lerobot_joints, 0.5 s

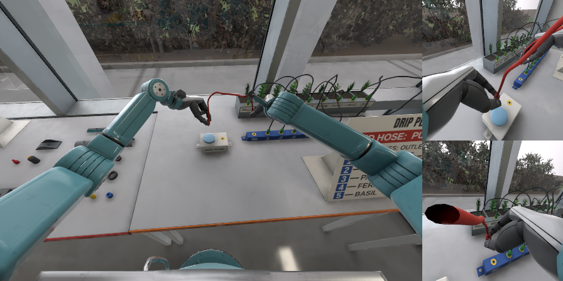R joints 63 37 -61 101 19 -73 105, 632 -174 160, 40 38 -84, 78 -62 9, 2, tips 12 34 125, 16 58 125, 6 44 66. L joints 60 13 -38 67 68 -67 18, 598 15 145, -31 -56 -77, -92 39 8, 3, tips 13 -34 124, 16 -59 126, 6 -45 65. Torso joints 304. Base. Head 0 50. Camera 147 0 555, 64 0 -77, 0 -100 0
{"right_j1.pos": 62.7, "right_j2.pos": 37.1, "right_j3.pos": -61.2, "right_j4.pos": 100.8, "right_j5.pos": 18.9, "right_j6.pos": -73.4, "right_j7.pos": 105.5, "right_grip.pos": 2, "right_thumb_x.pos": 12.2, "right_thumb_y.pos": 34.2, "right_thumb_z.pos": 124.6, "right_index_x.pos": 16.4, "right_index_y.pos": 58.2, "right_index_z.pos": 125.4, "right_middle_x.pos": 6.4, "right_middle_y.pos": 44.4, "right_middle_z.pos": 65.5, "left_j1.pos": 60.5, "left_j2.pos": 13.1, "left_j3.pos": -38.3, "left_j4.pos": 66.8, "left_j5.pos": 68.0, "left_j6.pos": -66.8, "left_j7.pos": 18.5, "left_grip.pos": 3, "left_thumb_x.pos": 13.2, "left_thumb_y.pos": -34.2, "left_thumb_z.pos": 124.3, "left_index_x.pos": 15.6, "left_index_y.pos": -58.9, "left_index_z.pos": 125.8, "left_middle_x.pos": 6.1, "left_middle_y.pos": -44.6, "left_middle_z.pos": 65.1, "t1.pos": 303.5, "forward.pos": 0.0, "left.pos": 0.0, "turn_left.pos": 0.0, "pan.pos": 0.0, "tilt.pos": 49.9}

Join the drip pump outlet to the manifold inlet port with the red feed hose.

{"right_j1.pos": 47.7, "right_j2.pos": 44.4, "right_j3.pos": -57.9, "right_j4.pos": 100.1, "right_j5.pos": 9.7, "right_j6.pos": -54.1, "right_j7.pos": 120.0, "right_grip.pos": 0, "right_thumb_x.pos": 15.0, "right_thumb_y.pos": 41.1, "right_thumb_z.pos": 122.6, "right_index_x.pos": 17.1, "right_index_y.pos": 51.9, "right_index_z.pos": 123.6, "right_middle_x.pos": 6.3, "right_middle_y.pos": 44.4, "right_middle_z.pos": 65.3, "left_j1.pos": 58.0, "left_j2.pos": 3.5, "left_j3.pos": -33.0, "left_j4.pos": 47.9, "left_j5.pos": 78.9, "left_j6.pos": -60.5, "left_j7.pos": 0.7, "left_grip.pos": 0, "left_thumb_x.pos": 12.2, "left_thumb_y.pos": -41.2, "left_thumb_z.pos": 122.3, "left_index_x.pos": 16.6, "left_index_y.pos": -50.9, "left_index_z.pos": 123.8, "left_middle_x.pos": 6.1, "left_middle_y.pos": -44.7, "left_middle_z.pos": 65.3, "t1.pos": 303.1, "forward.pos": 0.1, "left.pos": 0.0, "turn_left.pos": 0.0, "pan.pos": 0.0, "tilt.pos": 49.9}
